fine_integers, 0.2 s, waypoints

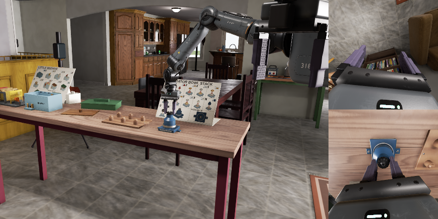R 152 -764 107, 0 0 -100, 63 -78 0, 37. L 623 150 435, 0 0 -100, 0 100 0, 94. Base. Camera 1077 401 487, -59 -77 -24, -80 60 2
15231,-76439,10716,-29639,-10407,-50,3673,62338,15005,43544,4,-31413,0,9400,0,0,0

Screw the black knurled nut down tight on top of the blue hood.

15232,-76440,10716,-26606,-16688,-48,2873,62342,15005,43552,4,-31414,6,9400,11,-17,-1
